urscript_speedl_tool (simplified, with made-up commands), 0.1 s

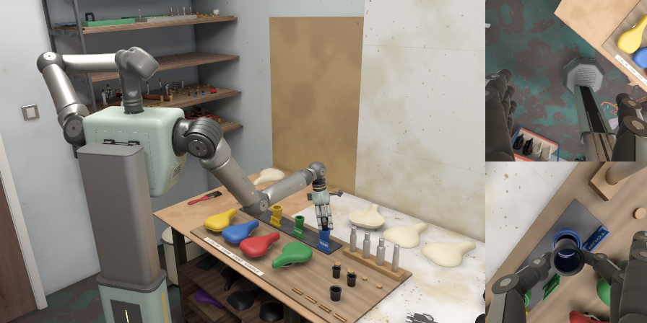R 313 927 1625, 14 99 -6, -8 -5 -100, 28, tips 0 -22 145, 23 87 141, 0 23 146, -23 80 145. L -516 521 1823, 0 100 0, 96 0 -29, 126, tips 0 76 145, 23 -74 147, 0 -74 147, -23 -74 147. Base. Camera 1059, -2 36 93, 100 5 0

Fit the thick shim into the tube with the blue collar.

right: speedl(in_tool([0.010, 0.006, 0.020, 0.00, 0.00, 0.00]), a=5)
right: rq_move(229)
right: set_thumb([0.000, 0.000, 0.000])
right: set_index([0.000, 0.000, 0.000])
right: set_middle([0.000, 0.000, 0.000])
right: set_ring([0.000, 0.000, 0.000])
left: speedl(in_tool([0.000, 0.000, 0.000, 0.00, 0.00, 0.00]), a=5)
left: rq_move(0)
left: set_thumb([0.000, 0.000, 0.000])
left: set_index([0.000, 0.000, 0.000])
left: set_middle([0.000, 0.000, 0.000])
left: set_ring([0.000, 0.000, 0.000])
set_base([0.000, 0.000, 0.00])
